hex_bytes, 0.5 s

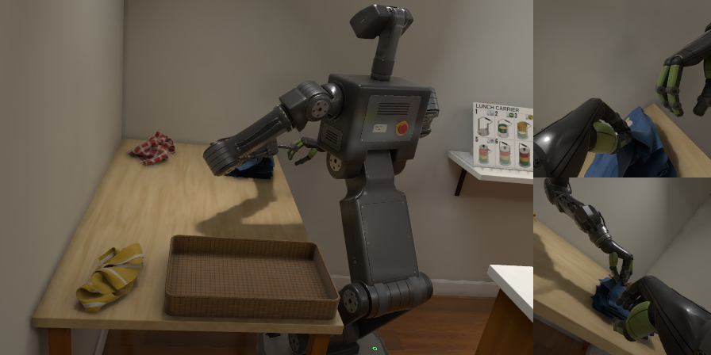R 199 639 1797, -61 79 -7, -78 -62 -8, 21, tips 15 29 124, 21 65 126, 4 65 125, -12 65 122, -28 67 109. L 76 614 1781, -3 79 61, 9 61 -79, 0, tips 17 -40 125, 22 -52 126, 8 -49 127, -13 -47 121, -28 -49 110. Base. Camera 722, 5 38 93, 99 -13 0

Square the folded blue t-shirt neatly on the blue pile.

800800800800800800C67800800800800800800800800800800800800800800800881841850800800800FFF800800800800800800800800800800800800800800800800800800
